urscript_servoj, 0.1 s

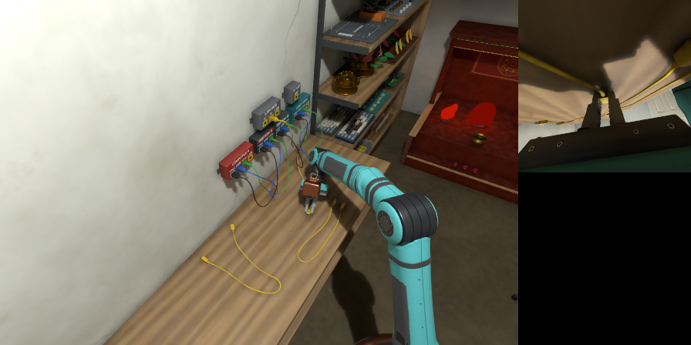R joints 32 24 93 25 101 -148, 673 -278 16, -26 67 -70, -93 -36 0, 14. Camera 213 449 1037, 52 -51 -68, -73 -68 -6
servoj([0.5667, 0.4173, 1.6246, 0.4436, 1.7660, -2.5750])
rq_move(223)

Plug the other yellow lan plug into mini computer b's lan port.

servoj([0.5705, 0.4024, 1.6130, 0.4453, 1.7605, -2.5475])
rq_move(255)
